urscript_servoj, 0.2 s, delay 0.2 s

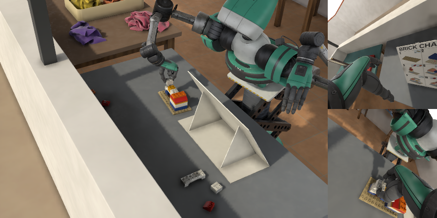R joints 138 55 -121 106 -43 98 60, 414 -217 87, -1 1 -100, -96 27 1, 14, tips 15 27 124, 15 67 125, 6 45 63, -10 42 56, -22 42 51. L joints 54 92 19 116 87 -114 43, 390 423 338, 0 0 -100, -91 -42 0, 96, tips 15 12 123, 21 -106 124, 4 -106 125, -13 -107 122, -28 -104 102. Torso joints 111. Base. Camera 1432 1006 1189, -49 -60 -63, -78 63 0
servoj([2.4046, 0.9527, -2.1066, 1.8473, -0.7427, 1.7176, 1.0520]) # right
rq_move(217) # right
set_thumb([0.015, 0.027, 0.124]) # right
set_index([0.015, 0.067, 0.125]) # right
set_middle([0.006, 0.045, 0.063]) # right
set_ring([-0.010, 0.042, 0.056]) # right
set_little([-0.022, 0.042, 0.051]) # right
servoj([0.9402, 1.6122, 0.3372, 2.0218, 1.5230, -1.9846, 0.7553]) # left
rq_move(0) # left
set_thumb([0.015, 0.012, 0.123]) # left
set_index([0.021, -0.106, 0.124]) # left
set_middle([0.004, -0.106, 0.125]) # left
set_ring([-0.013, -0.107, 0.122]) # left
set_little([-0.028, -0.104, 0.102]) # left
set_torso([0.111])
set_base([0.000, 0.000, 0.0000])

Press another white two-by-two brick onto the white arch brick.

servoj([2.3663, 0.9485, -2.1107, 1.8533, -0.7718, 1.6727, 1.0283]) # right
rq_move(255) # right
set_thumb([0.016, 0.050, 0.117]) # right
set_index([0.019, 0.044, 0.117]) # right
set_ring([-0.010, 0.043, 0.056]) # right
set_little([-0.021, 0.042, 0.051]) # right
servoj([0.9405, 1.6112, 0.3373, 2.0218, 1.5225, -1.9852, 0.7551]) # left
set_base([0.000, 0.000, 0.0002])
